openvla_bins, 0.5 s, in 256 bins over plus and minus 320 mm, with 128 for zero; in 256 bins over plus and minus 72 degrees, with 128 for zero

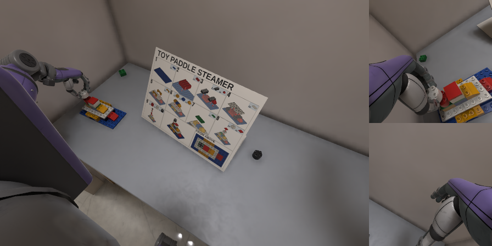R 381 -158 129, 0 57 82, 50 -71 50, 96, tips 15 -12 123, 21 106 124, 4 106 125, -13 107 122. L -418 -126 699, -1 57 82, -40 75 -53, 23, tips 15 -27 124, 24 -65 125, 7 -66 125, -10 -42 56. Base. Head 30 55. Camera 614, 0 -57 -82

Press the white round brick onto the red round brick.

128 128 128 128 128 128 255 128 128 128 128 128 128 128 128 128 128 128 128 129 131 131 129 131 129 22 128 128 128 128 128 128 128 128 128 128 128 128 128 128 128 128 128
